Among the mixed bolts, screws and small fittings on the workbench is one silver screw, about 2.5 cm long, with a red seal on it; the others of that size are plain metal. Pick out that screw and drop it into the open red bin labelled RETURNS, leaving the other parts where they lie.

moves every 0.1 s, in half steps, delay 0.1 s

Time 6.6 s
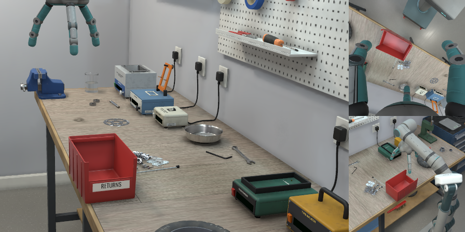C515 R431553624500600500465500594184t500394679i591553679m409553679e334521597

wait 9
Rt500501500i499500500m501500500
R505506503500496500500t500512500i490494500m510494500
R513514506499490498500
R523524513499488498500t500510499i491495499m509495499
R533530517499488498500t500507499i491495499m509495499
R542542520499486498500t500506500i490494500m510494500
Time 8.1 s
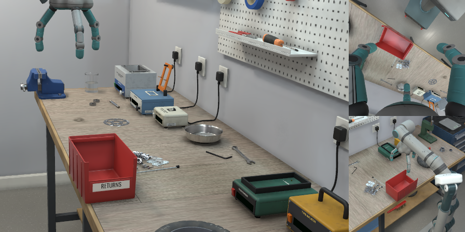C515 R435557626501600500459501591165t500408679i580546679m420546679e336521598

R548546524501486496500t500506500i490494500m510494500
R553552527501484496500t500506500i489494500m511494500
R554554529499484496500t500507500i490494500m510494500
R556556530499484496500t500508500i490494500m510494500
R555556528501482496500t500509500i489494500m510494500
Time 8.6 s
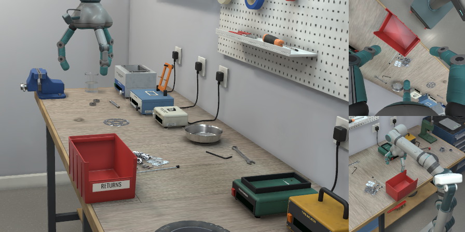C515 R448571633503600499446502584132t500418679i563537679m437537679e345522603

R555558526501482496500t500509500i490494500m510494500
R555556528498482494500t500509500i490494500m510494500
R555556528498482494500t500509500i490494500m510494500
R553558527499482496500t500509500i490494500m510494500
R553560527499482496500t500512500i490494499m510494499
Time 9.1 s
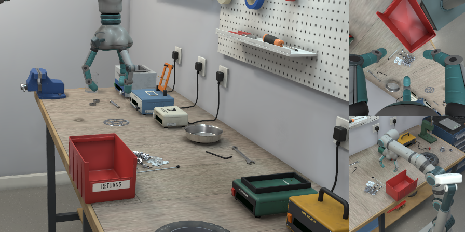C515 R464586641507600499432505573099t500433679i548528679m452528679e356526609

R553560527501482496500t500512500i489494494m511494494
R551560528500482494500t500512500i490494489m510494490
R550562526498482494500t500512500i488493484m512493484
R548564524499484496500t500512495i490494488m510494488
R545566523499484496500t500512489i491495493m509495493
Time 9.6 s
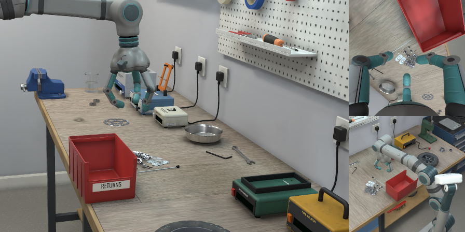C515 R478603648510600499421508560059t500452679i530517665m470517665e368533615

R543566524498484494500t500511486i498499498m502499498
R541568522499484496500t500511487i497498499m503498499
R538570519499484496500t500510493
R533572517499486496500t500504500i497498498m504498498
R526566515499488496500t500501501i491495494m510494494
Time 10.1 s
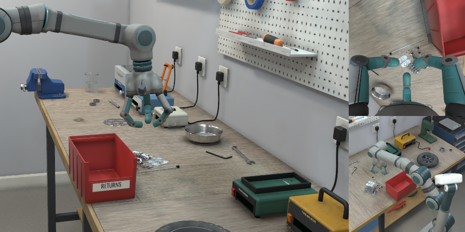C515 R489622654512599499413511548037t500470662i524514661m476514661e378541621

R520560508499488496500t500498499i500500501m500500501
R512550505499490496500t500501498m498502502
R505542503t500503498
R503530501501498497500i502501501m498501501
R500520500
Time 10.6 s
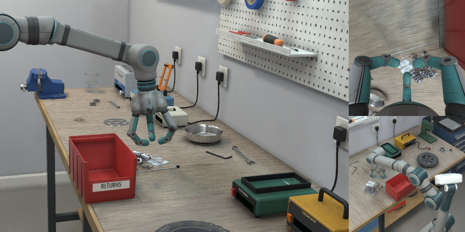C515 R493636656514599499410514540035t500472661i523513661m477513661e383546624

R500508500t500501500
R500504500
hold
hold
R500510500
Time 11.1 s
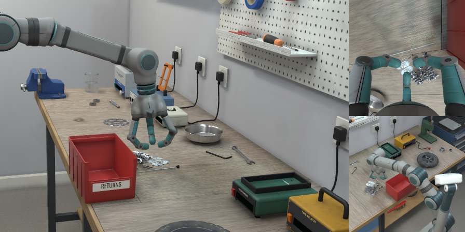C515 R493638656515599499409514540034t500473661i523513661m477513661e383547624

R499524503
R499540503500502500500
R501546502500502500500
R501548502
R501544502500502500500
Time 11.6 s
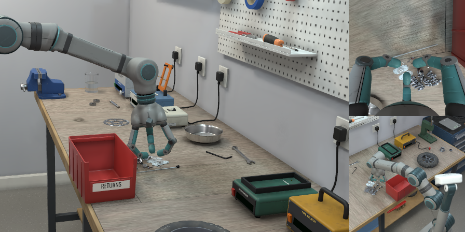C515 R493648657515599499410514541034t500473661i523513661m477513661e384549625

R500540500
R500532500
R500524500
R500518500
R499512498
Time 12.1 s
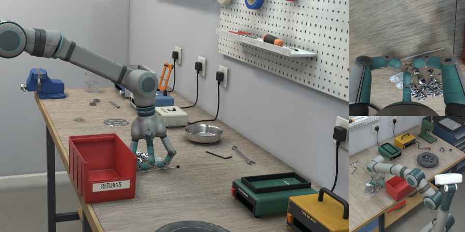C515 R493657657515599499410514542034t500473661i523513661m477513661e387552626

R499506498
R500506500
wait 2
Rt500505500i497498501m504498500
hold
Rt500505500i497498501m505497500
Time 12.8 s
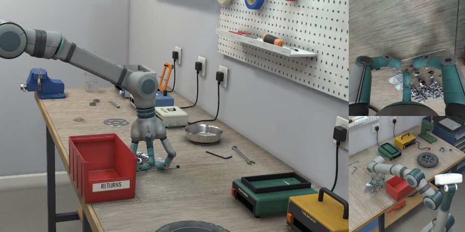C515 R493658657514599499410514542032t500474661i522513660m478513661e387552626

Rt500504500i497499501m505497500
Rt500504500i497499501m505497500
Rt500504500i497499501m505497500
Rt500504500i497498501m505497500
Rt500504500i497498501m505497499
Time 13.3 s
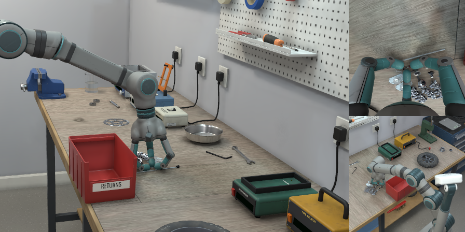C515 R493658657515599499410514542017t500482661i517510660m485509661e387552626

Rt500505500i497498501m505497499
Rt500505500i497498501m505497500
Rt500505500i497498501m504498500
Rt500499500i497498501m499500500
Rt500498500i496498501m498501500
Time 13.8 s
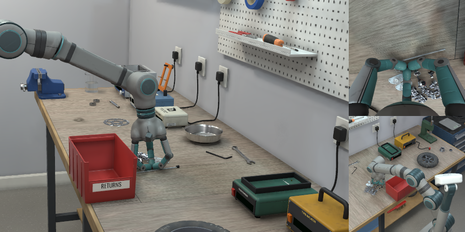C515 R493658657515599499410514542003t500489661i512506660m492505661e387552626

Rt500501499i500501500m502499499
Rt500505498i499500498m505497497
Ri499500498m506497497
Rt500503499m504498498
hold
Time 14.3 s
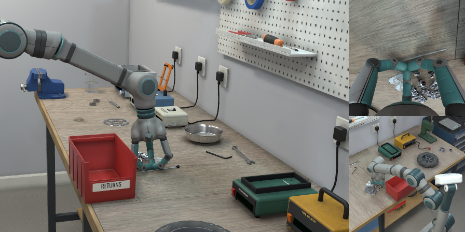C515 R493658657515599499410514542001t500490660i510506659m493505660e387552626

Ri497498498m504497497
hold
Rt500503498
R500500500
R500494500
R500486500
R500474500
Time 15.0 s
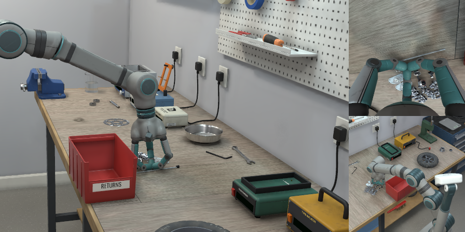C515 R493658657515599499410514542000t500490660i510506660m493505661e387552626

R500466500
R500456500
R500446500i498499498
R500436500
R500436500
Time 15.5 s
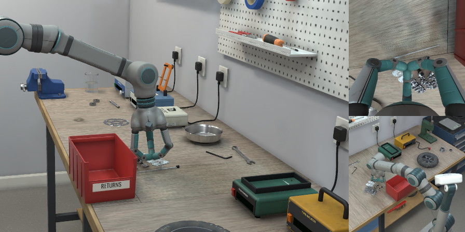C515 R493648657515599499410514542000t500490661i510505660m493505661e385549625

R500448500
R500464500
R500482500
hold
hold
